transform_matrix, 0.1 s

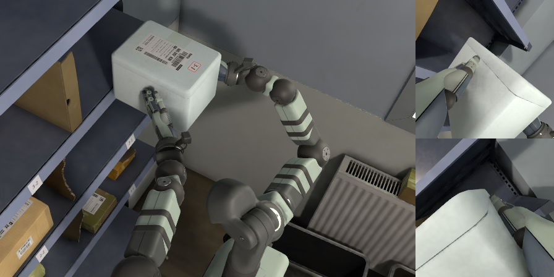R 412 -411 716, 51 86 5, 86 -51 6, 25, tips 47 87 62, 22 121 82, 4 129 85, -15 122 82. L 362 -301 720, -9 -100 0, -100 9 -2, 26, tips 47 -87 62, 22 -120 81, 3 -132 82, -14 -122 81. Camera 2 474 1715, 20 -57 -80, -88 -46 10
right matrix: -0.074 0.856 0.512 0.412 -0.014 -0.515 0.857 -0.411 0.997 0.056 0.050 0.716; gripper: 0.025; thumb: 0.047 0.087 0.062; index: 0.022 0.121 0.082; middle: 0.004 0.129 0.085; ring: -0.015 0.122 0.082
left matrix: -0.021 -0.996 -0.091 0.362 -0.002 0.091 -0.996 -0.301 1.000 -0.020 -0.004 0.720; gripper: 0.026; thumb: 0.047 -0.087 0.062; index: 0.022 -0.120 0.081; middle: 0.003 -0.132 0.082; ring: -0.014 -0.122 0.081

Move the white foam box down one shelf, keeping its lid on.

right matrix: -0.070 0.866 0.496 0.391 0.000 -0.497 0.868 -0.405 0.998 0.061 0.035 0.677; gripper: 0.024; thumb: 0.047 0.087 0.063; index: 0.022 0.119 0.083; middle: 0.004 0.128 0.087; ring: -0.015 0.119 0.085
left matrix: -0.025 -0.987 -0.160 0.333 0.004 0.160 -0.987 -0.310 1.000 -0.025 0.000 0.684; gripper: 0.012; index: 0.022 -0.117 0.085; middle: 0.009 -0.114 0.099; ring: -0.014 -0.120 0.084
